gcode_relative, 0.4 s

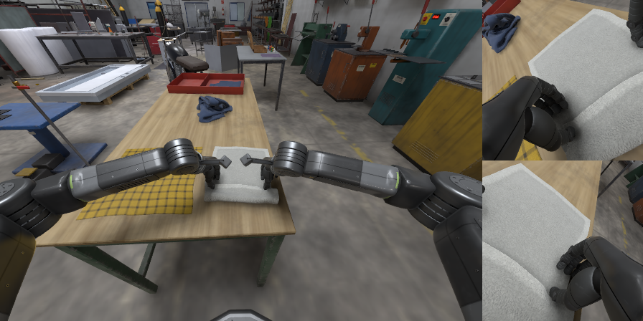R 549 -92 818, -3 7 -100, 100 -2 -3, 30, tips 15 24 125, 21 70 126, 4 69 125, -13 70 123, -28 70 111. L 552 93 818, -5 -8 -100, -99 16 3, 31, tips 15 -25 124, 21 -70 125, 4 -70 125, -12 -72 122, -28 -74 110. Base. Camera 167 -1 1268, 74 -1 -67, -1 -100 0

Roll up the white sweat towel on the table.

T1 G91 G1 X-5.3 Y-0.1 Z-0.3 A0.0 B-0.2 C0.1 S89.4
T1 M100 (thumb) 0.0 -15.9 -2.0
T1 M100 (index) -0.1 17.4 -2.5
T1 M100 (middle) 0.1 20.0 -2.2
T1 M100 (ring) 0.2 14.2 -2.0
T1 M100 (little) 0.7 13.8 -2.9
T2 G91 G1 X-5.2 Y1.4 Z0.0 A0.0 B-0.3 C0.0 S96.0
T2 M100 (thumb) 1.1 31.9 -5.1
T2 M100 (index) 0.0 -30.7 -3.4
T2 M100 (middle) 1.0 -31.3 -5.0
T2 M100 (ring) 0.0 -20.6 -0.3
T2 M100 (little) 0.4 -16.8 -2.8
